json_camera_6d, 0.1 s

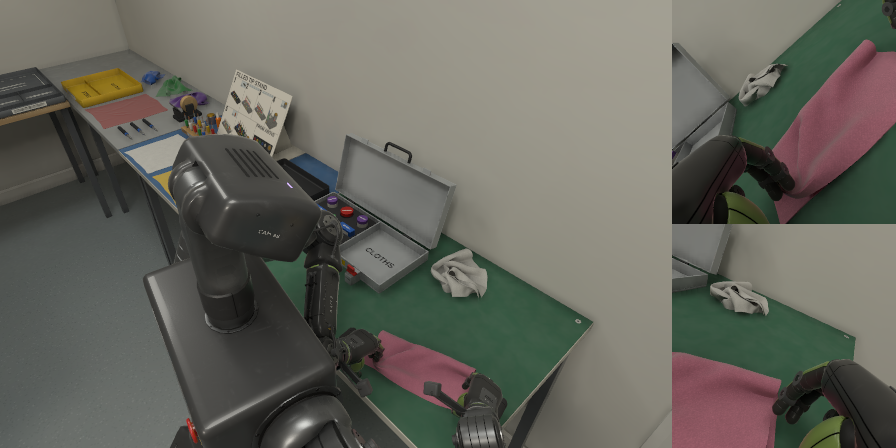R 270 371 946, -11 49 86, 64 -63 44, 41, tips 15 19 124, 24 74 125, 6 75 125, -10 40 66, -21 39 59. L 71 329 1042, 12 66 74, -68 60 -42, 40, tips 15 -19 125, 24 -75 125, 7 -74 125, -10 -40 66, -21 -39 60. Base. Camera 937, -2 -79 -62
{"right": {"position": [0.270, 0.371, 0.946], "rotation": [-0.759, -0.602, 0.247, 0.642, -0.626, 0.443], "gripper": 0.041, "thumb": [0.015, 0.019, 0.124], "index": [0.024, 0.074, 0.125], "middle": [0.006, 0.075, 0.125], "ring": [-0.010, 0.040, 0.066], "little": [-0.021, 0.039, 0.059]}, "left": {"position": [0.071, 0.329, 1.042], "rotation": [0.723, 0.455, -0.521, -0.681, 0.599, -0.421], "gripper": 0.040, "thumb": [0.015, -0.019, 0.125], "index": [0.024, -0.075, 0.125], "middle": [0.007, -0.074, 0.125], "ring": [-0.010, -0.040, 0.066], "little": [-0.021, -0.039, 0.060]}, "base": [0.000, 0.000, 0.000]}

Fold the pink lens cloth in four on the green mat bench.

{"right": {"position": [0.275, 0.366, 0.941], "rotation": [-0.759, -0.602, 0.247, 0.641, -0.627, 0.443], "gripper": 0.041, "thumb": [0.015, 0.018, 0.125], "index": [0.024, 0.075, 0.126], "middle": [0.006, 0.075, 0.125], "ring": [-0.010, 0.040, 0.066], "little": [-0.021, 0.039, 0.059]}, "left": {"position": [0.067, 0.331, 1.038], "rotation": [0.718, 0.460, -0.522, -0.687, 0.588, -0.427], "gripper": 0.041, "thumb": [0.015, -0.019, 0.124], "index": [0.023, -0.075, 0.126], "middle": [0.007, -0.074, 0.125], "ring": [-0.010, -0.040, 0.066], "little": [-0.022, -0.039, 0.059]}, "base": [0.000, 0.000, 0.000]}
